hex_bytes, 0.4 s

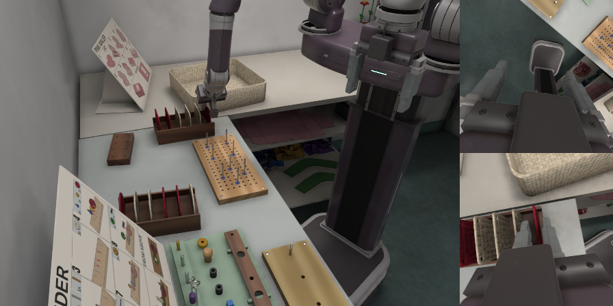R -79 613 1170, -20 77 61, 95 0 31, 22. L 275 298 613, 0 100 0, -68 0 73, 94. Base. Camera 718, 0 58 82, 100 -1 0

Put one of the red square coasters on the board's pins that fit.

7DC80183C800800800C43800800800800800800000800800800
